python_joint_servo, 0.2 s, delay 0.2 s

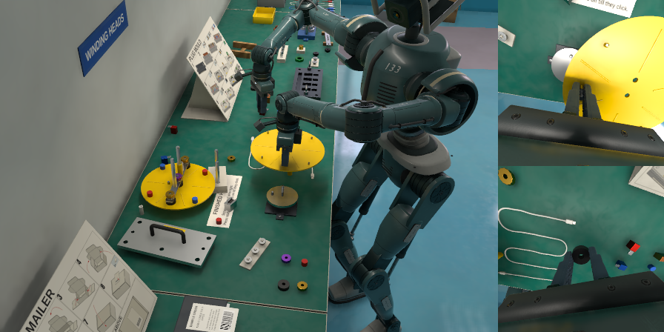R joints 98 86 -113 121 -97 77 -143, 338 -380 120, 0 1 -100, -3 -100 -1, 29. L joints 100 13 -108 97 -82 73 -130, 417 -3 154, 0 0 -100, -52 -85 0, 7. Torso joints 423. Base. Camera 1008 1190 1135, -29 -74 -60, -93 37 0
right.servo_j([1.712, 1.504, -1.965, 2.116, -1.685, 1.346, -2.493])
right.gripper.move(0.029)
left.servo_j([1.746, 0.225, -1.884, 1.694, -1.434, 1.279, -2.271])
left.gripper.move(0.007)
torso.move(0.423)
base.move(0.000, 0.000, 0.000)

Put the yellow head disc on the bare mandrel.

right.servo_j([1.712, 1.504, -1.965, 2.117, -1.685, 1.346, -2.493])
right.gripper.move(0.000)
left.servo_j([1.726, 0.429, -1.903, 1.663, -1.441, 1.288, -2.512])
left.gripper.move(0.000)
